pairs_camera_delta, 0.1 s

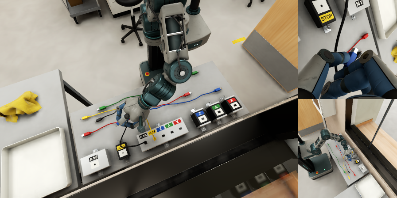R -117 101 608, -61 53 58, -62 -78 7, 8, tips 0 -7 157, -17 0 122, 0 20 159, 23 0 94. Base. Camera 717, -4 -38 -92

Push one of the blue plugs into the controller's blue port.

position x=+13 y=-16 z=-47 rotation rx=+11.2 ry=-10.7 rz=-11.5 grip=-8 thumb thumb_x=+0 thumb_y=+16 thumb_z=-10 index index_x=-8 index_y=+0 index_z=-14 middle middle_x=+0 middle_y=-25 middle_z=-13 ring ring_x=+1 ring_y=+0 ring_z=+4 | base forward=+0 left=+0 turn_left=+0.0
